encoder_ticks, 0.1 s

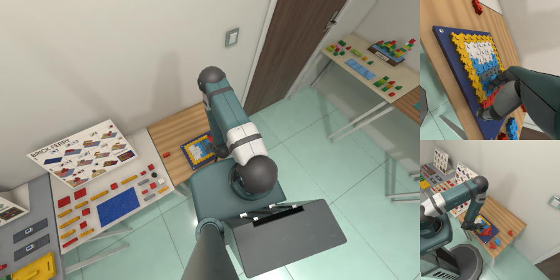R joints -7 77 134 -62 -31, 333 27 45, 0 -31 -95, 84 51 -17, 52, tips 15 12 124, 19 76 124, 4 82 125. Torso joints 825. Base. Camera -3 156 994, 41 -11 -91, -27 -96 0
1974,2923,3574,1348,1696,52,15,12,124,19,76,124,4,82,125,825,0,0,2048

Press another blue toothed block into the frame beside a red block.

1982,2903,3584,1375,1684,58,15,11,124,23,89,126,4,82,125,824,0,0,2048
